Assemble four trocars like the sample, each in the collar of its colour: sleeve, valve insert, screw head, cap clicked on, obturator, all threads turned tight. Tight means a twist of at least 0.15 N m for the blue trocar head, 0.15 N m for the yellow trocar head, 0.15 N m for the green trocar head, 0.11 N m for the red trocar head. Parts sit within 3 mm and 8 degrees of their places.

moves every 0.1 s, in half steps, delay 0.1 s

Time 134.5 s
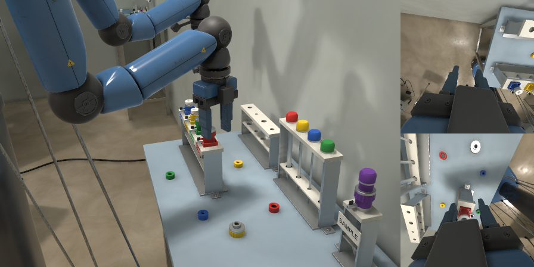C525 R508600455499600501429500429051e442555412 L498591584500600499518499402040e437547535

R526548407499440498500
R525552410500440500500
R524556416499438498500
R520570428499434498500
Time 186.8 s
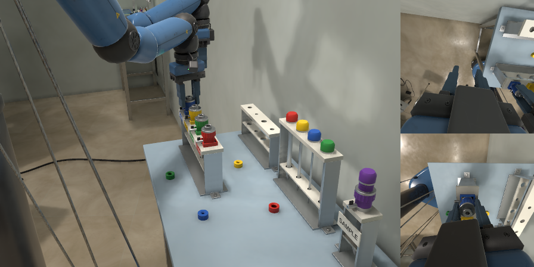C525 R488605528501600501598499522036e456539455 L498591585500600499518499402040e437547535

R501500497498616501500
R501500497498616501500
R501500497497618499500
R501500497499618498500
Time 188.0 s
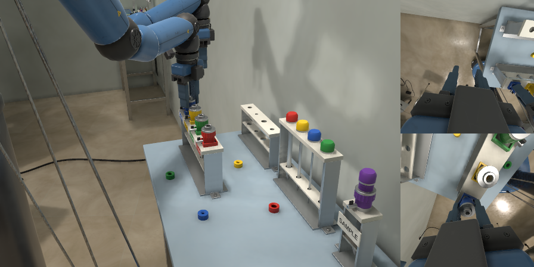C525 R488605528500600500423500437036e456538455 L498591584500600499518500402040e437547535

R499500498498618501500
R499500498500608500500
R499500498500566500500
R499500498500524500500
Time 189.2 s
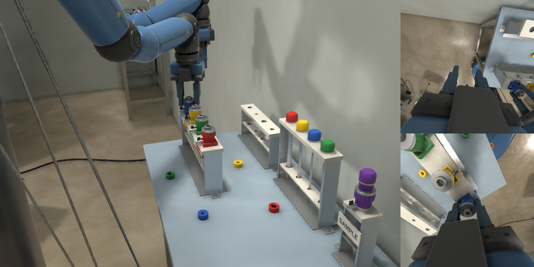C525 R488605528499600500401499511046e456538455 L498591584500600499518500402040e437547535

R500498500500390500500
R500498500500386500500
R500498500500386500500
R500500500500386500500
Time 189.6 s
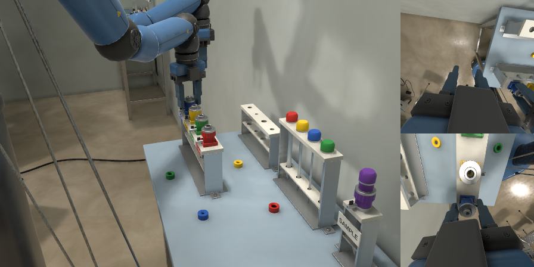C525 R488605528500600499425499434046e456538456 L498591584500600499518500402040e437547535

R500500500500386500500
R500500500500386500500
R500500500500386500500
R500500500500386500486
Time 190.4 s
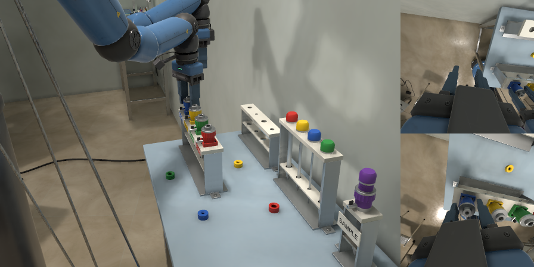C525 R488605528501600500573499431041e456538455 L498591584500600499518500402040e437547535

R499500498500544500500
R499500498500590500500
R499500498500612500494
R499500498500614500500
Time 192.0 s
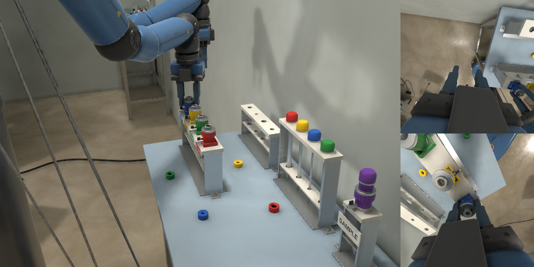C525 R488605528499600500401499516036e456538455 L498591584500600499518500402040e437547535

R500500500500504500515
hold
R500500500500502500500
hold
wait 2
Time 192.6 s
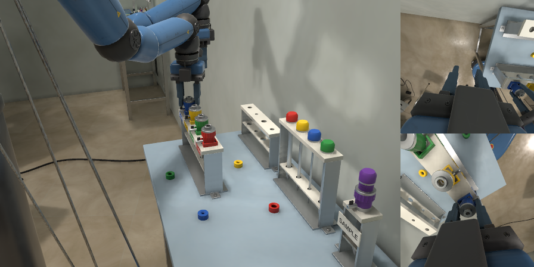C525 R488605528499600500401499517051e456538455 L498591584500600499518500402040e437547535

R500494500
R499476498
R499456498500500500489
R500430500
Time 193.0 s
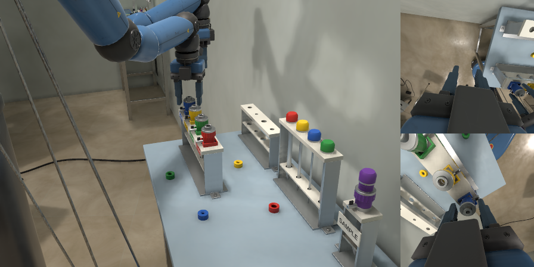C525 R488602528499600500402499518051e456539455 L498591584500600499518500402040e437547535

R503412501500498500500
R517420494500490500500
R536440486498482501500
R562466475498468501500
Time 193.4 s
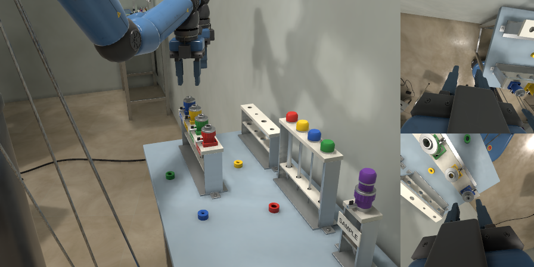C525 R491585527499600500401499512040e458538455 L498591584500600499518499402040e437547535

R582488465500454500500
R595500459500448500500
R601504458500446500500
R600504454499444498500
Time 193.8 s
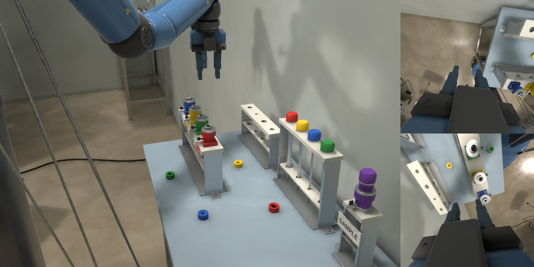C525 R509583519499600500402499478040e467535453 L498591584500600499518500402040e437547535

R597504449499440498500
R589504439500436500500
R581504428500436500500
R569506417502434499500
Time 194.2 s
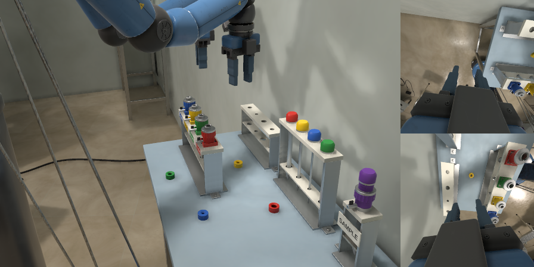C525 R530584507499600499423499437040e477533449 L498591585500600499518499402040e437547535

R556506406502432499500
R539504397499432498500
R524504392499436498500
R507506391500440500500
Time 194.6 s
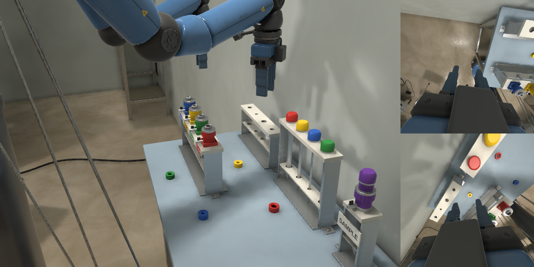C525 R541585486500600500463500407040e478538437 L498591584500600499518499402040e437547535

R497508390498442501500
R493514392497444499500
R494524396499446498500
R494546405500452500500
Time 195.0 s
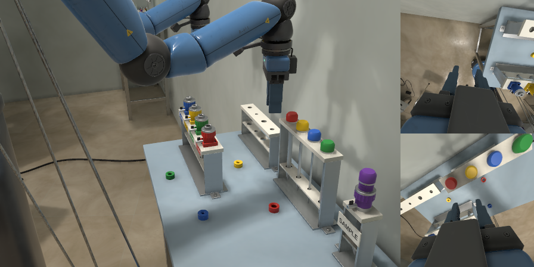C525 R541588462500600500506500400040e471546424 L498591584500600499518499402040e437547535

R495568421498460501500
R495588445498470501500
R498602469500482500500
R499606487499492498500
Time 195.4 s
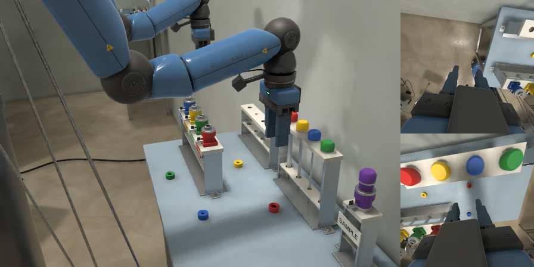C525 R540604446499600500532500405040e466549418 L498591584500600500518500402040e437547535

R500606496
R500598500
R501586502
R501562502
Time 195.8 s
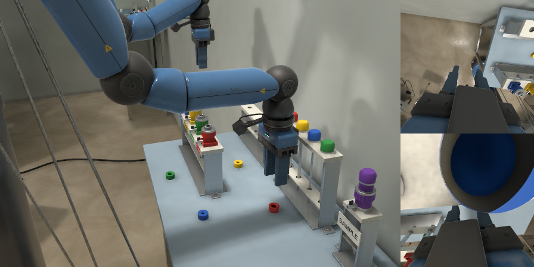C525 R540627445500600499534499406040e469548419 L498591584500600499518500402040e437547535

R500538500
R500518500
hold
hold
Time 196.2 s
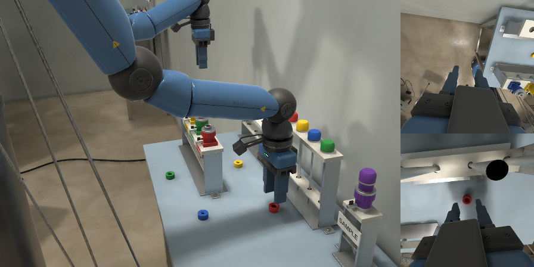C525 R540635445500600499534499406040e470547420 L498591584500600499518500402040e437547535

hold
hold
R500518500
R500538500501500502500
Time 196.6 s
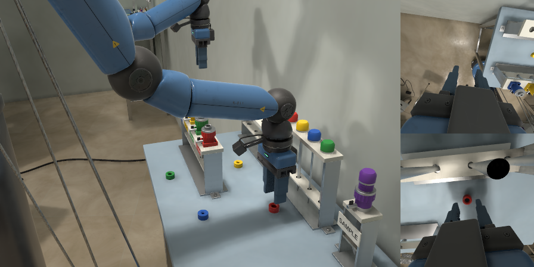C525 R540636445500600499534499406040e471547420 L498591584500600499518500402040e437547535

R498542501
R500534500502500499460
R500520500
R500506500
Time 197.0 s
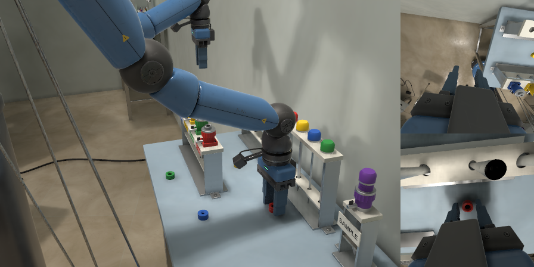C525 R540644445500600500534500406040e476544422 L498591584500600499518500402040e437547535

hold
R497500499
hold
hold
hold
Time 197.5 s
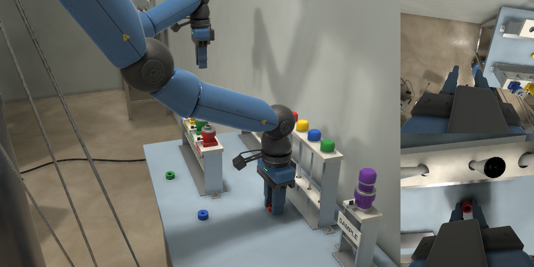C525 R540644445500600500534500406025e476544422 L498591584500600499518500402040e437547535

R500482500500498500500
R498460501500494500500
R491438505500490500500
R485422509500488500500
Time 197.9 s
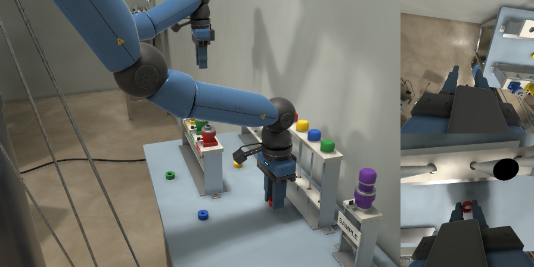C525 R540636446500600500538500408025e470547420 L498591584500600499518500402040e437547535

R474414518500486500500
R463412527501484502500
R453420538499482503500
R444428543498482501500
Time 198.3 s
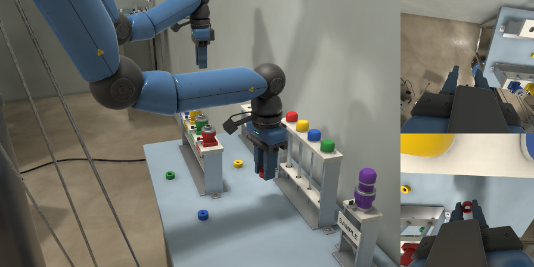C525 R532617452500600500549500413025e460551418 L498591584500600499518500402040e437547535

R437434547500484500500
R435438551501484502500
R435438551501484502500
R434438549501484502500
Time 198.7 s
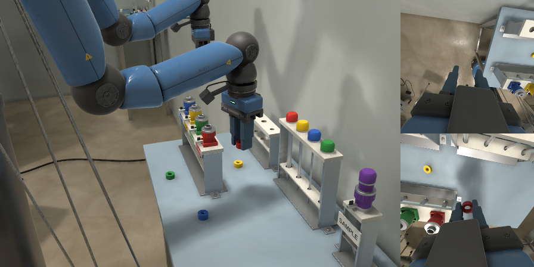C525 R518603462500600500559500419025e452553418 L498591584500600499518500402040e437547535

R437442550501486502500
R442446547499486503500
R452458536498488501500
R464472529500490500500
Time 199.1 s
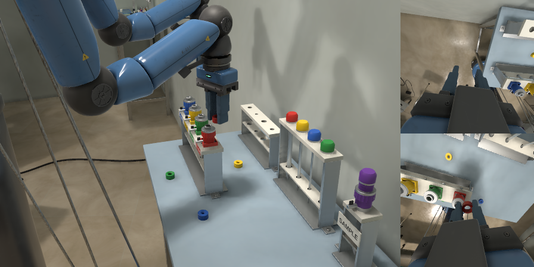C525 R506591471500600500567500426025e449553419 L498591584500600499518500402040e437547535

R478494518501492502500
R489512509501494502500
R495512503
hold
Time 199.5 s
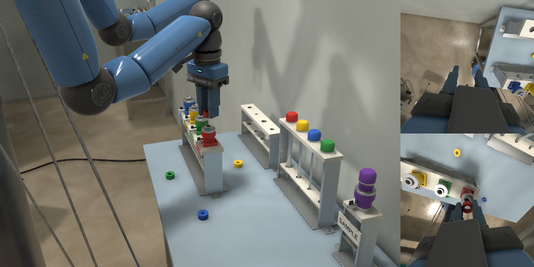C525 R502592474499600500570501429025e448554420 L498591584500600499518500402040e437547535

hold
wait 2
R500514500499500498500
R501528497
R499526498
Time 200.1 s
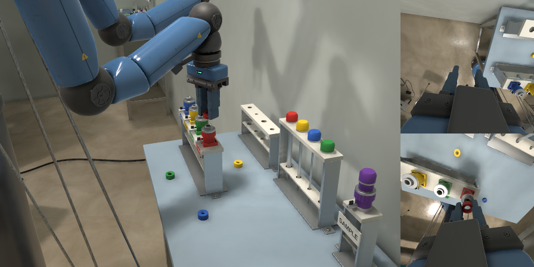C525 R502594474500600500570500429025e447554419 L498591584500600499518500402040e437547535

R500518500
R500516500
R500516500
hold
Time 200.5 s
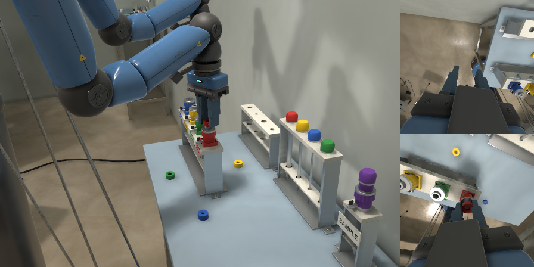C525 R502599474500600500570500429025e447554419 L498591584500600499518500402040e437547535

hold
hold
R499510498
R499520498
R499530498
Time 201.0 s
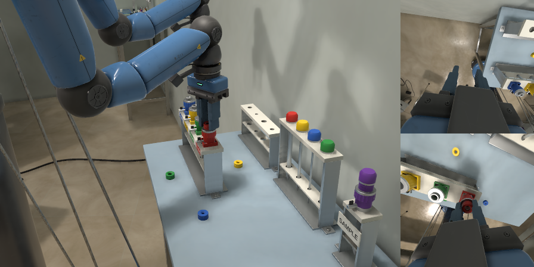C525 R502600474500600500570500429025e446554418 L498591584500600500518500402040e437547535

R499538498
R499538498
R499534498 L507504503501500502500
R499516498
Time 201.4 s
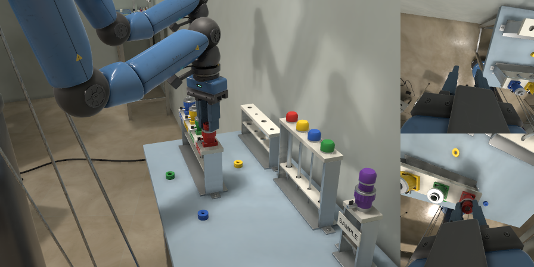C525 R502600474501600501570500429025e446554418 L497590584500600500518500402040e437547535

R499498498
R499490498
R499484498
R497486499
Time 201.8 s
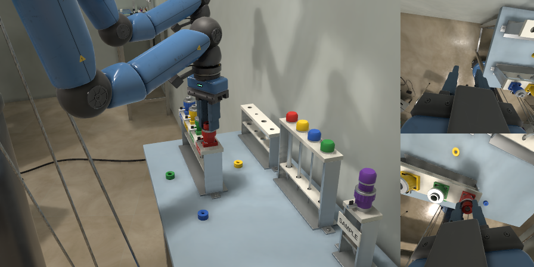C525 R503599474500600500570500429025e446554418 L498591585499600500518500402040e437547535

hold
hold
hold
hold
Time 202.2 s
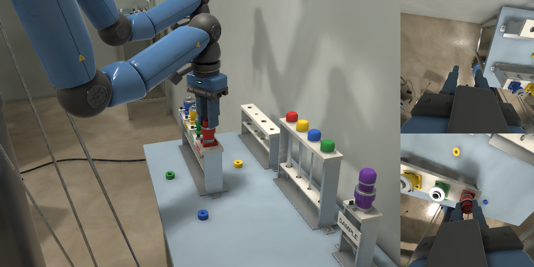C525 R502598474500600500570500429025e446554418 L498591584499600500518500402040e437547535

R502506499
R500512500500500500515
R499510498
L499498498
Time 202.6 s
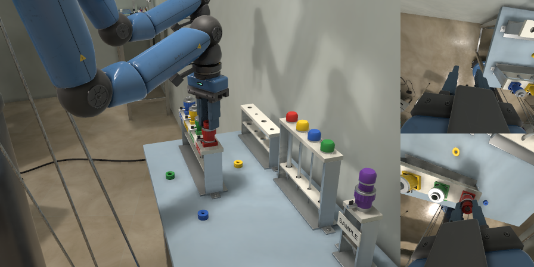C525 R502600474500600500570500429025e446554418 L498591585499600500518500402040e437547535

hold
hold
hold
R500496500
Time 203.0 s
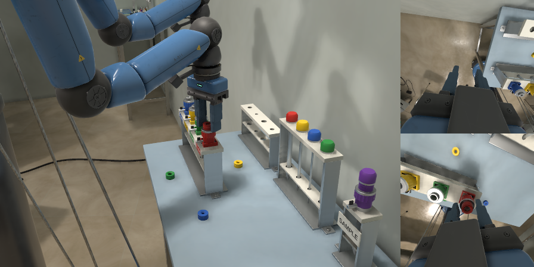C525 R502600474500600500570500429040e446554418 L498591584499600500518500402040e437547535

R498478501
R497460502
R484456508500496500500
R467462515500492500500
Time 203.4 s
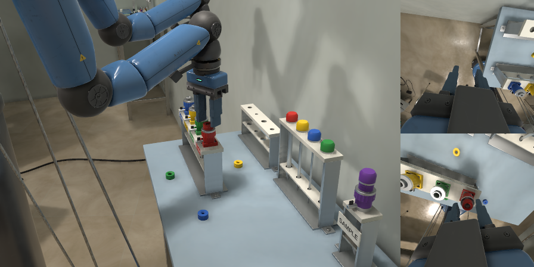C525 R502594474500600500571500429040e447554419 L498591584499600500518500402040e437547535

R445484526500492500500
R429510533500492500500
R422538537500490500500
R427560537500490500500
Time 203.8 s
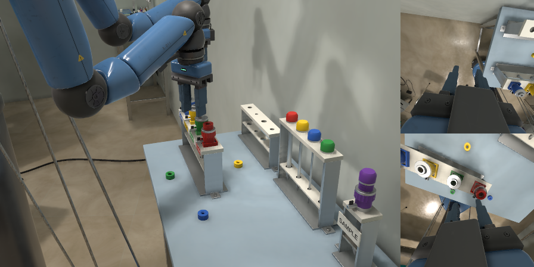C525 R489593480501600500575500434040e442555418 L498591584499600500518500402040e437547535

R438578528500488500500
R451590523501488502500
R465600516501490502500
R478604511503490501500
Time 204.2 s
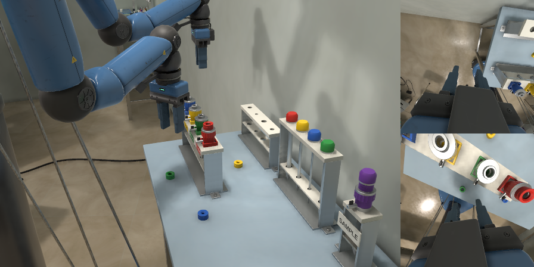C525 R476611486500600499581499441040e439555416 L498591584499600500518500402040e437547535

R488596507503490501500
R495584503500492500500
R498560501500494500500
R500538500
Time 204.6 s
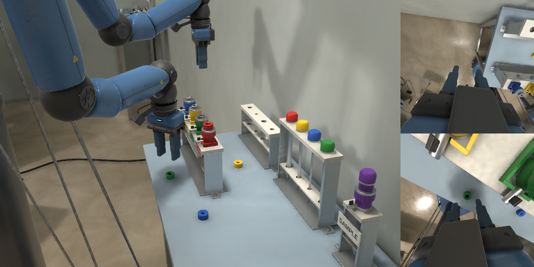C525 R474631487500600499584500446040e440555418 L498591584499600500518500402040e437547535

R500516500
R500504500
hold
hold
hold
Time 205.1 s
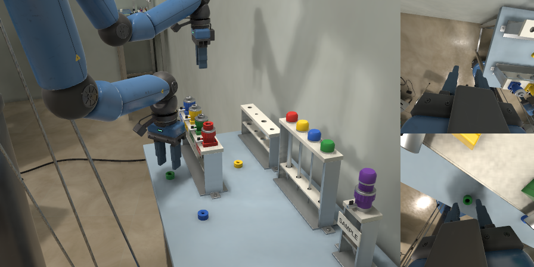C525 R474634487500600500585500447040e440555418 L498591584499600500518500402040e437547535

R501518497
R501538497
R499542498502498499500
R499534498502498499460
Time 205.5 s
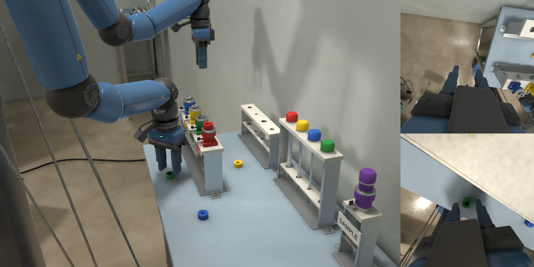C525 R474641487500600500585500447040e441554420 L498591584499600500518500402040e437547535

R499522498
R500508500
hold
R500500500
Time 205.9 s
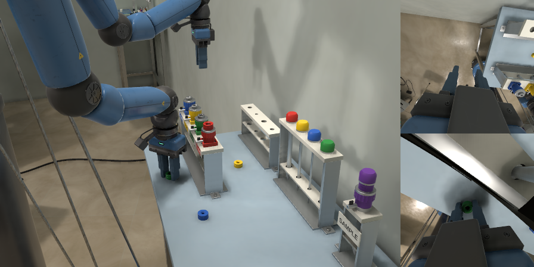C525 R474644487500600501585500448025e441554420 L498591584499600500518500402040e437547535

hold
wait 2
R500480500
R500458500500502500500
R502436499
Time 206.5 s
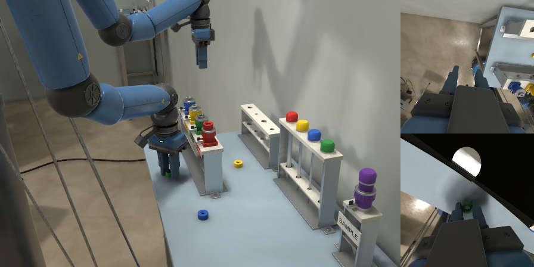C525 R474639487500600501585500447025e440555419 L498591584499600500518500402040e437547535

R503420498500504500500
R505406501
R510400501498504501500
R516398504498504501500
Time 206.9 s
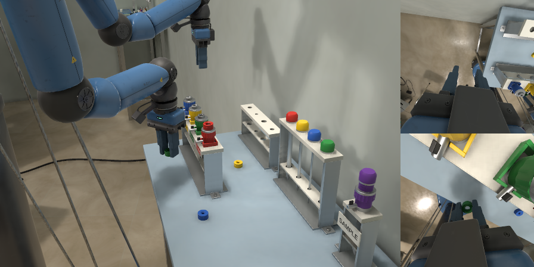C525 R475620487501600501583500445025e439555416 L498591584499600500518500402040e437547535

R525402506500504500500
R537406508500504500500
R547414509498504501500
R561430512498504501500
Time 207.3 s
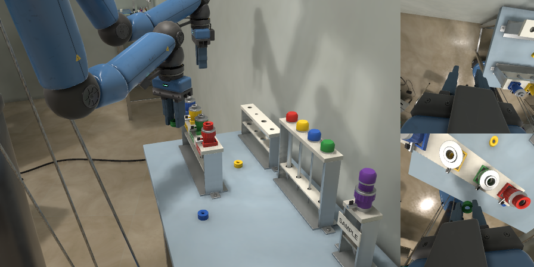C525 R483599489500600501582501443025e442554420 L498591584499600500518500402040e437547535

R569446514500504500500
R561462512
R547478509499502498500
R532498507
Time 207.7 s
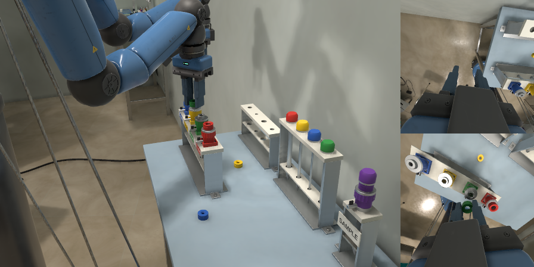C525 R496590491500600501580500441025e450551428 L498591584499600500518500402040e437547535

R515512502500502500500
R503510501
R500504500
hold
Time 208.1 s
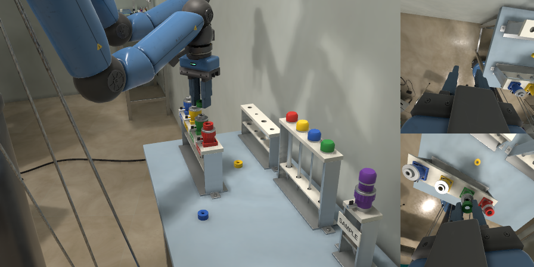C525 R498592492500600501580500440025e451551429 L498591584499600500518500402040e437547535

hold
hold
R499514498
R496528498
R497526499499500498500
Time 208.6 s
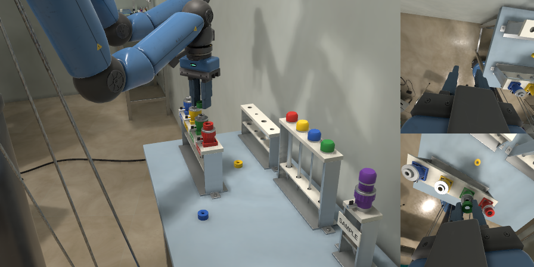C525 R498594492500600501580500440025e451551428 L498591584499600500518500402040e437547535

R500518500
R500516500
R499516498
hold
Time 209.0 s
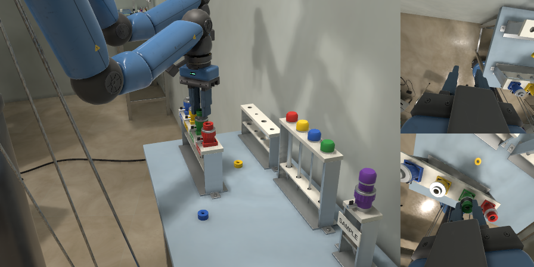C525 R498599492501600500580500440025e450552428 L498591584499600500518500402040e437547535

R500502500
hold
hold
R500510500
R500520500
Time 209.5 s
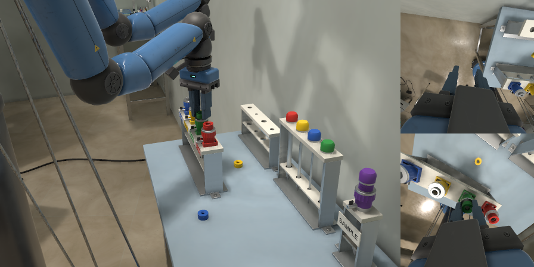C525 R498600492501600500580500440025e450552428 L498591584499600500518500402040e437547535

R499528498
R499538498
R499538498
R499534498
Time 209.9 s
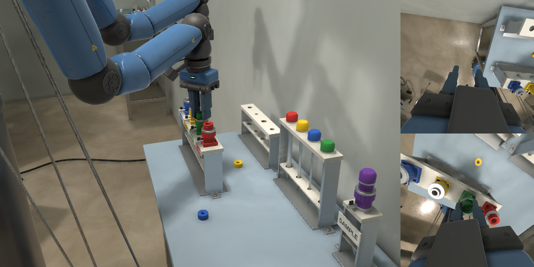C525 R498600492502600501580499440025e450551428 L497590584500600500518500402040e437547535

R499516498
R499500498
R499492498
R499484498
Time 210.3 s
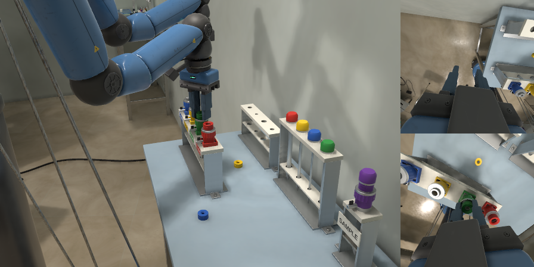C525 R498600492501600500580500440025e450552428 L498591585499600500518500402040e437547535

hold
hold
hold
hold
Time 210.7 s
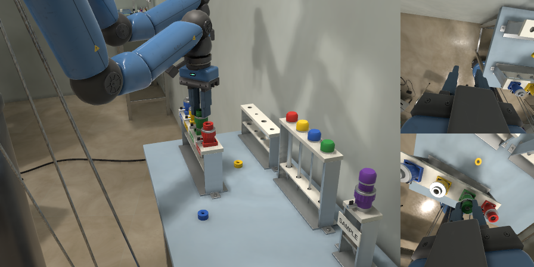C525 R497598492501600501580500440025e450552428 L498590584499600500518500402040e437547535

hold
R500506500
R499512498500500500515
R499510498
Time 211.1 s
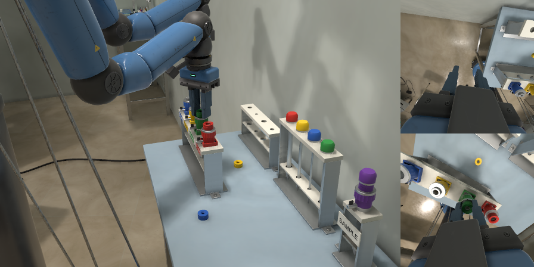C525 R498600492501600501580500440025e450552428 L498591584499600500518500402040e437547535

hold
hold
hold
hold
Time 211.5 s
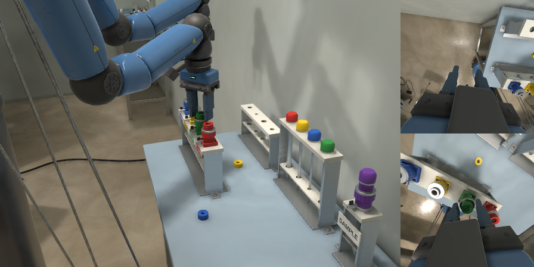C525 R497600492501600501580500440040e450552428 L498591584499600500518500402040e437547535

R500496500
R500478500
R500458496500502500500
R499452479500506500500
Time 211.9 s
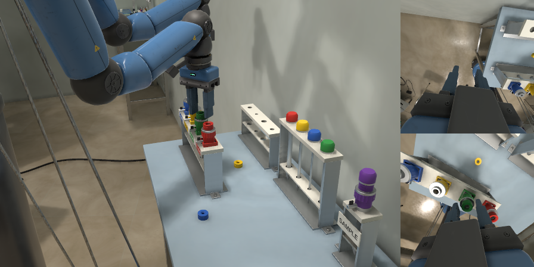C525 R498596491501600501580500439040e450552428 L498591584499600500518500402040e437547535

R500460461500510500500
R499480433500512500500
R498500410498514501500
R497516397498514501500
